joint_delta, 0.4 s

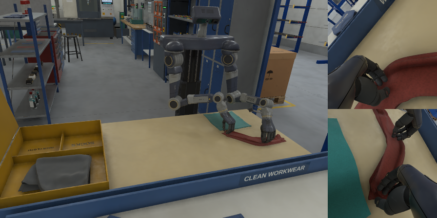R joints -30 12 -23 92 -3 -75 15, 349 105 21, -10 -9 -99, 77 63 -13, 13, tips 15 33 124, 21 61 125, 4 60 125, -13 61 122, -28 63 109. L joints 49 18 -38 85 30 -67 -33, 512 277 17, 0 0 -100, -94 33 0, 10, tips 15 -35 124, 21 -61 125, 4 -60 125, -12 -56 122, -27 -59 110. Torso joints 631. Base. Camera 1589 -740 809, -87 28 -41, 28 96 4

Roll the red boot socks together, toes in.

R501491500513495499499499t500501500i500498501m499500500r500500500l500500500 L500500500497500502499502t500501500i500499500m500499501r500500500l500499500
